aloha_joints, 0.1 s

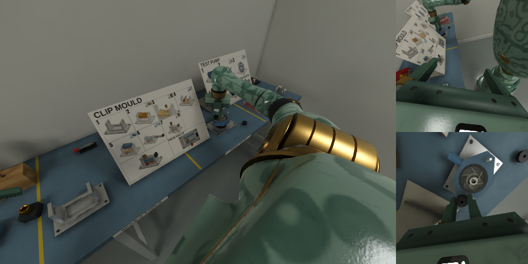R joints 12 67 4 79 105 -118 -92, 375 -616 86, 1 -1 -100, -87 -50 0, 25. L joints 55 37 -38 111 -95 95 -98, 381 54 279, -29 -84 -46, -81 47 -35, 110. Torso joints 370. Base. Camera 102 -67 552, 42 -59 -69, -82 -58 0
[0.952, 0.637, -0.668, 1.943, -1.664, 1.663, -1.714, 1.00, 0.211, 1.174, 0.073, 1.384, 1.827, -2.053, -1.607, 0.23, 0.370, 0.000, 0.000, 0.000]

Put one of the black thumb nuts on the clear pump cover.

[0.952, 0.636, -0.670, 1.940, -1.666, 1.662, -1.716, 1.00, 0.211, 1.202, 0.024, 1.372, 1.842, -1.996, -1.110, 0.00, 0.371, 0.000, 0.000, 0.000]
